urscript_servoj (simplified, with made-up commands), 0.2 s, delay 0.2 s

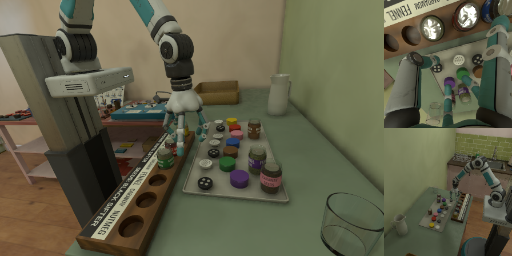R joints 24 37 108 3 33 -45, 531 -207 148, 3 1 -100, 95 31 3, 64, tips 0 -40 147, 108 -35 134, 23 33 146, -24 33 147, -110 -36 131. Torso joints 871. Base. Camera 646 -690 390, -19 90 -40, 98 17 -9
servoj([0.4267, 0.6531, 1.8841, 0.0447, 0.5785, -0.7769])
rq_move(151)
set_thumb([0.000, -0.040, 0.147])
set_index([0.108, -0.035, 0.134])
set_middle([0.023, 0.033, 0.146])
set_ring([-0.024, 0.033, 0.147])
set_little([-0.110, -0.036, 0.131])
set_torso([0.871])
set_base([0.000, 0.000, 0.0000])

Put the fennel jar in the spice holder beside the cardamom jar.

servoj([0.3453, 0.8522, 1.5272, 0.0295, 0.7406, -0.6806])
rq_move(150)
set_index([0.113, -0.036, 0.129])
set_middle([0.024, 0.033, 0.146])
set_little([-0.113, -0.037, 0.129])
